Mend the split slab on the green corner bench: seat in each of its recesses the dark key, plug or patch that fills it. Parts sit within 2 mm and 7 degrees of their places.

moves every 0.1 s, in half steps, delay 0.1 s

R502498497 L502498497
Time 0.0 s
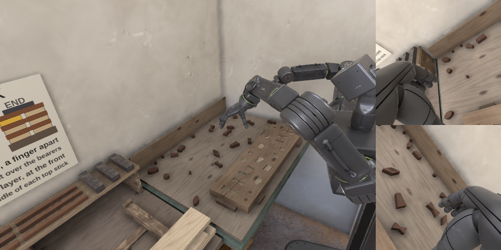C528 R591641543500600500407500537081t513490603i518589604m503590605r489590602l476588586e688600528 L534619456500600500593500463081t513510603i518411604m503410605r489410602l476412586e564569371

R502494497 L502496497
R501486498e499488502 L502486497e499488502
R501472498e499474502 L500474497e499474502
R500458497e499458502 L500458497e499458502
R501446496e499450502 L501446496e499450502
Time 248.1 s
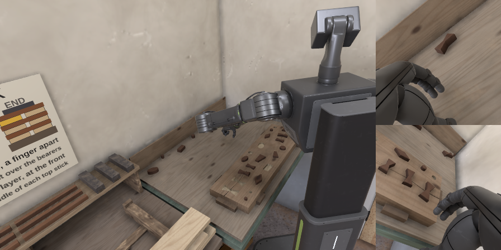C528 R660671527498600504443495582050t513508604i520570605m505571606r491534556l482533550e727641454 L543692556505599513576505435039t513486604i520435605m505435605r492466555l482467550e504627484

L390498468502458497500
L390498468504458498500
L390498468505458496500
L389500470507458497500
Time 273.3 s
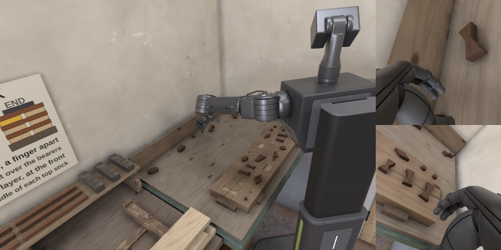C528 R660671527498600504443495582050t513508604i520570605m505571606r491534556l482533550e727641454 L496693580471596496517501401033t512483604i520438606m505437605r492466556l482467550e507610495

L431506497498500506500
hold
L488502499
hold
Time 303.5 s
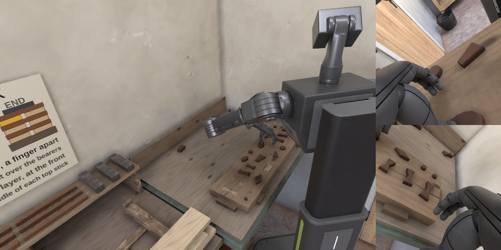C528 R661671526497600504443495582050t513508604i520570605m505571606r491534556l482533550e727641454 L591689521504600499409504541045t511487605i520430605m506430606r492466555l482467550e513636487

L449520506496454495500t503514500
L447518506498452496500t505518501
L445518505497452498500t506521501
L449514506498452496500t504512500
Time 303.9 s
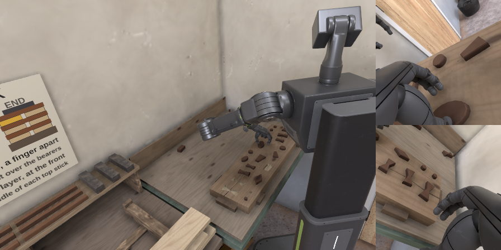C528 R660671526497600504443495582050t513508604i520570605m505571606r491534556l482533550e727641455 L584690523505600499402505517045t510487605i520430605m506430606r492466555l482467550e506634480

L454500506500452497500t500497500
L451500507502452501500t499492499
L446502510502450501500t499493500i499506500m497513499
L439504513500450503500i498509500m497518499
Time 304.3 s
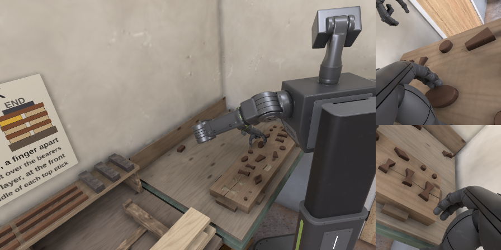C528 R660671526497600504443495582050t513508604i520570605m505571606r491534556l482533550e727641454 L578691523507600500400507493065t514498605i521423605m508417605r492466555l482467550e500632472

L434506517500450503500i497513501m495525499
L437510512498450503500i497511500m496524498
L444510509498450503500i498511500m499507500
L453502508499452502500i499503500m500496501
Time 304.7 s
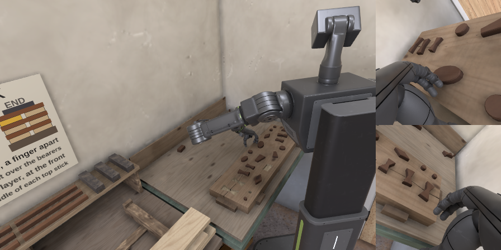C528 R660671527498600504443495582050t513508604i520570605m505571606r491534556l482533550e727641455 L567691526507600502408507462047t513492605i520430605m505435604r492466555l482467550e495628465

L454498506500452503500i501497501m501492502
L451498507500452503500i501495501m501493501
L447500509500452503500i501496500
L446500510499452502500
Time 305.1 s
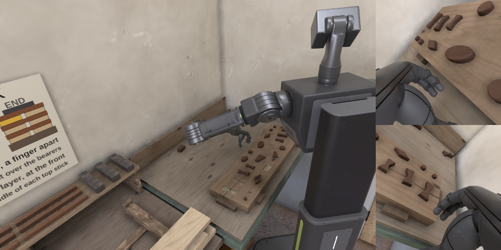C528 R660671527498600504443495582050t513508604i520570605m505571606r491534556l482533550e727641454 L560692527505600503420506441048t513492605i519432606m505432605r492466555l482467550e492626459

L447500509500452500500
L445500508500452500500e491486479
L443500508499454502500
L443500508499454502500
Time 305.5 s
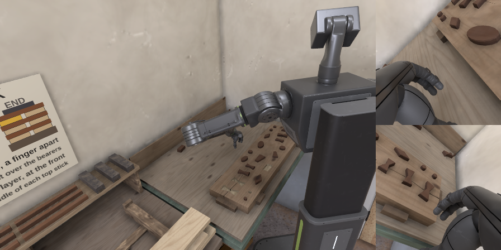C528 R660671527498600504443496582050t513508604i520570605m505571606r491534556l482533550e727641454 L549692529503600503442505418050t513492605i520429605m506429605r492466555l482467550e491623454

L441500510499452502500
L441498510500452500500
L440498511500452500500
L439500510499452502500
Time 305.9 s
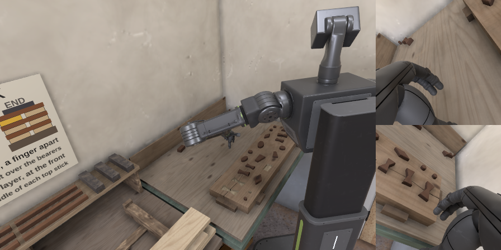C528 R660671527498600504443495582050t513508604i520570605m505571606r491534556l482533550e727641454 L541692531502600503463504407050t513492605i520429605m506429605r492466555l482467550e489622451

L436500511499452502500
L436500511499452502500
L433500511500454500500
L432500513500454500500
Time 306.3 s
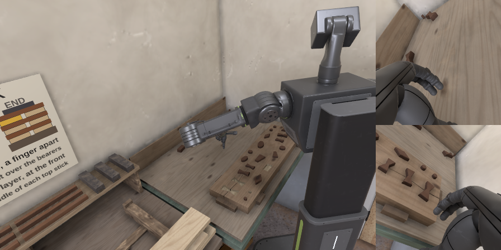C528 R660671527498600504443495582050t513508604i520570605m505571606r491534556l482533550e727641454 L529692533501600503494503400050t513492605i520429605m506429605r492466555l482467550e489621449

L427500512500452500500
L427498512497452500500
L425498513497452500500
L422498513497454500500
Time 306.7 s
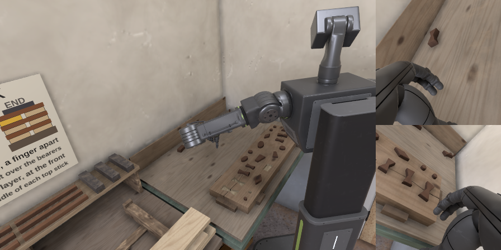C528 R660671527498600504443495582050t513508604i520570605m505571606r491534556l482533550e727641454 L516692536501600502522502402050t513492605i520429605m506429605r492466555l482467550e489622448

L418500515499454502500
L414500514499452502500
L410500517500452500500
L407500517500452500500
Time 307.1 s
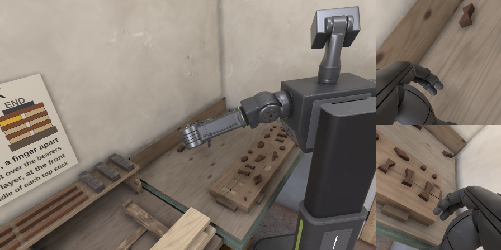C528 R660671527498600504443495582050t513508604i520570605m505571606r491534556l482533550e727641454 L504692538500600501545501411050t513492605i520429605m506429605r492466555l482467550e490623450

L400498520500454500500
L394500518499454502500
L387502520499454502500
L384504521499456502500e516518543
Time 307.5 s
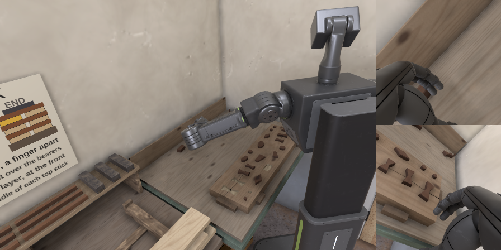C528 R660671527498600504443495582050t513508604i520570605m505571606r491534556l482533550e727641454 L486692542501600501570500429050t513492605i520429605m506429605r492466555l482467550e491626453

L396508519500462500500
L416510514500472500500
L450508508502484501500
L476502503500492503500
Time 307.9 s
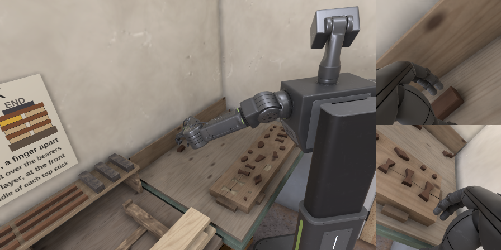C528 R660671527498600504443495582050t513508604i520570605m505571606r491534556l482533550e727641454 L469693545501600500584499445050t513492605i520429605m506429605r492466555l482467550e494629459

hold
hold
hold
hold
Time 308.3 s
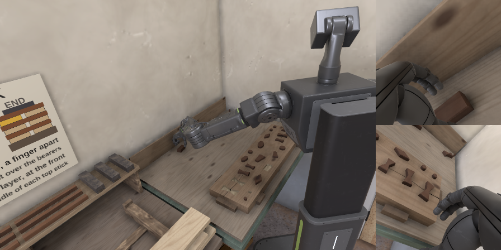C528 R660671526498600504443495582050t513508604i520570605m505571606r491534556l482533550e727641454 L465694546501600500587500450050t513492605i520429605m506429605r492466555l482467550e495629461

hold
L503498500
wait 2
L502514497500502500500t500495500i500505500m500505500
L502530497
L501534496499502502500i500505500m500505500
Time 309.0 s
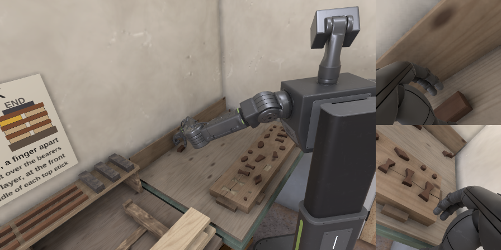C528 R660671527498600504443496582050t513508604i520570605m505571606r491534556l482533550e727641454 L465695546501600500586500449047t513490605i520431605m506431605r492466555l482467550e495630461

L500524497t500496500i500505500m500505500
Lt500496500i500505500m500505500
L501502498t500496500i500505500m500505500
Lt500495500i500505500m500505500
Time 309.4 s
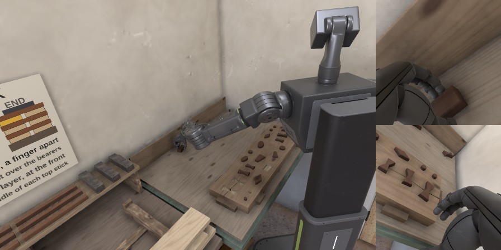C528 R660671527498600504443496582050t513508604i520570605m505571606r491534556l482533550e727641454 L465700546500600500586500449035t513485605i520437605m505438605r492466555l482467550e496632462

Lt500495500i500505500m500505500
Lt499495500i500505500m500505500
Lt499495500i500506500m500505500
Lt500499500i500506500m500501500
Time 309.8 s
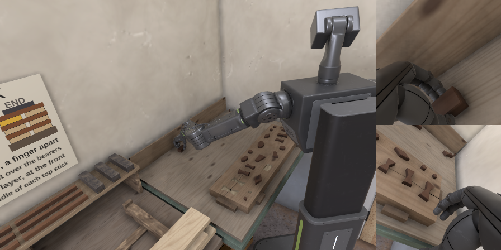C528 R660671527498600504443496582050t513508604i520570605m505571606r491534556l482533550e727641454 L465700546500600500586500449026t513481605i520442606m505442606r492466555l482467550e496632462

Lt501493498i499502499m500503498
Lt501487496i499504498m500505497r500500498l501499498
Lt502481495i499506498m499507497
R496500502 L512486497500506500500t502484496i499507498r500500497
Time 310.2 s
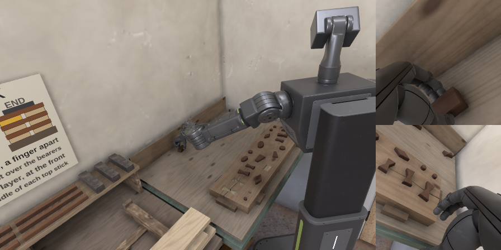C528 R660671527498600504443496582050t513508604i520570605m505571606r491534556l482533550e727641454 L465700546500600500586500449024t513480604i520443605m506443605r492466555l482467549e496632462

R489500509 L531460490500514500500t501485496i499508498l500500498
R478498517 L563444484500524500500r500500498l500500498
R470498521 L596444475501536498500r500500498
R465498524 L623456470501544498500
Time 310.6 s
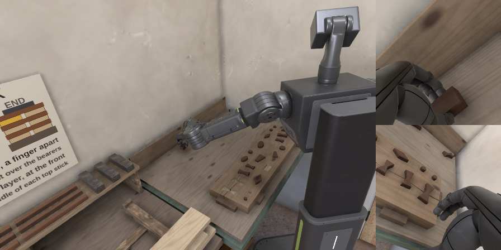C528 R658671529498600504443496582050t513508604i520570605m505571606r491534556l482533550e726643457 L471694544499600500581500441023t513479604i520443605m505443605r492466552l482467547e494629459

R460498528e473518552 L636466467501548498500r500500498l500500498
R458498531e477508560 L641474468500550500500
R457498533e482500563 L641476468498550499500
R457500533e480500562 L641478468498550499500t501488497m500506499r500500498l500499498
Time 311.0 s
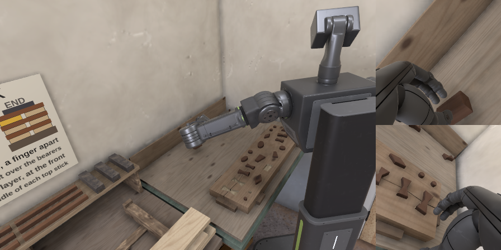C528 R651671534498600504443496582050t513508604i520570605m505571606r491534556l482533550e721647465 L493688539499600501562501422010t513470602i519449604m505448603r492466550l482466545e490622451

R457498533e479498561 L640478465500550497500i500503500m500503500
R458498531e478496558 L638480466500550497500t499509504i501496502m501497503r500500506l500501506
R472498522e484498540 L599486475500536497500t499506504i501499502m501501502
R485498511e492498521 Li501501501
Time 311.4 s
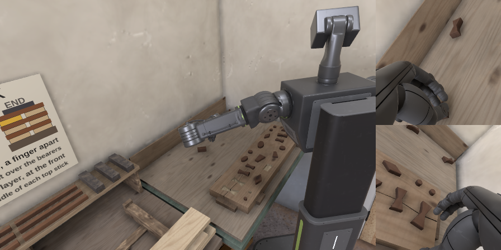C528 R643671540498600504443496582050t513508604i520570605m505571606r491534556l482533550e717646475 L516685534500600501537501407005t514468603i519450605m505450604r492467551l482467546e489620448

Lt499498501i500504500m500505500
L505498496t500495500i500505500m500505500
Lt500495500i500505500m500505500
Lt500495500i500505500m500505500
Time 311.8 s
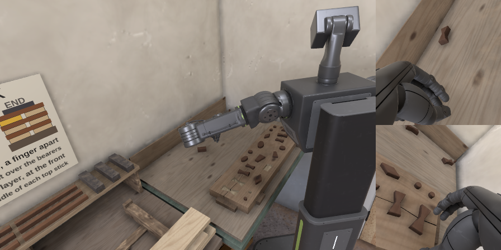C528 R642671541498600504443496582050t513508604i520570605m505571606r491534556l482533550e716646478 L520684533500600500533500405003t513469605i520453605m505453605r492466555l482467550e489620448

Lt500498499i500501499m500501499
L497500500500502500500t500498499i499500499m500500499
L486504502500506500500t500506500i500492501m500492501
L471508506500510500500t500517501i500483501m501482501
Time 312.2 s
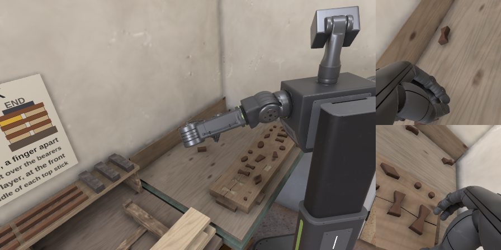C528 R642671541498600504443495582050t513508604i520570605m505571606r491534556l482533550e716646478 L520684533501600500532500405000t513465604i520455605m506456605r492466555l482467550e489620448

L457514509500514500500t500523500i500478500m500478500
L449516510500518500500m500483500
L443518511500520500500
L439518513502522501500m499496500
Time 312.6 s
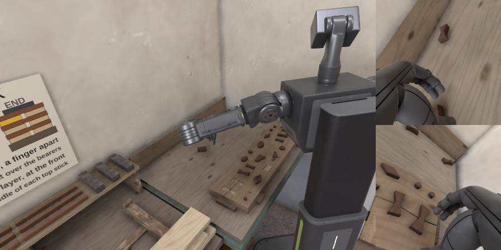C528 R642671541498600504443495582050t513508604i520570605m505571606r491534556l482533550e716646478 L513687535501600500524500403039t513486604i520434605m506435605r492466555l482467550e488618448

L439518513502522501500
L443520511502520501500
L450518511502516501500
L460518508500514500500
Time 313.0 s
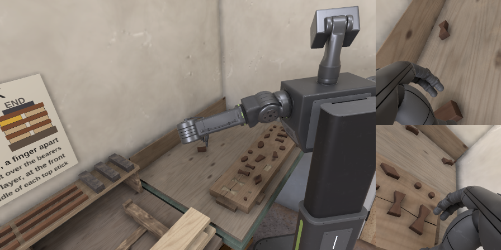C528 R642671541498600504443495582050t513508604i520570605m505571606r491534556l482533550e716646478 L502691537500600500511500401044t513489604i520432605m505432605r492466555l482467550e487615448

L471516506500510500500
L480514503500508500500
L490510500
hold
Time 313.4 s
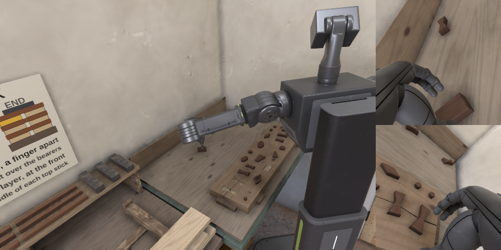C528 R642671541498600504443496582050t513508604i520570605m505571606r491534556l482533550e716646478 L497694539501600500505500400044t513489604i520432605m505432605r492466555l482467550e487616449

hold
hold
L501516498500500503500
L501530498
L501534498
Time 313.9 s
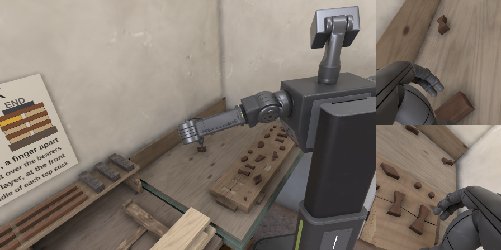C528 R642671541498600504443495582050t513508604i520570605m505571606r491534556l482533550e716646478 L497695539500600500505500400044t513489604i520432605m505432605r492466555l482467550e488617449

L501524498
hold
L502504497
hold
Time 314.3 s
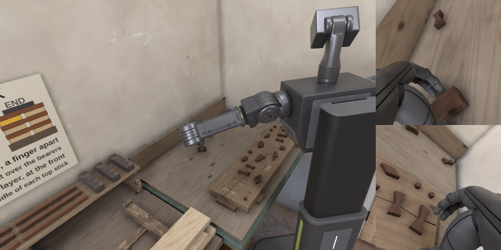C528 R642671541498600504443496582050t513508604i520570605m505571606r491534556l482533550e716646478 L497699539499600500505500400044t513489604i520432605m505432605r492466555l482467550e489620450

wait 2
Lt500497501i500503501m500503500
L501500498t500495501i500505501m500505500
Lt500495500i500505500m500505500
Lt500495500i500506500m500505500
